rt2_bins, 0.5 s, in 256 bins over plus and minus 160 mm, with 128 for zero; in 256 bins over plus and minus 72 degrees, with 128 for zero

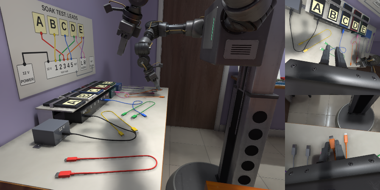R 375 -195 55, -48 -16 -87, -32 95 0, 15. L 504 234 304, 39 -28 -88, 0 -95 31, 16. Base. Camera 314 873 321, 15 -95 -29, -99 -16 2

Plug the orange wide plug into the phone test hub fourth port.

0 134 163 133 128 128 183 225 128 128 128 128 128 128 218 128 128 128
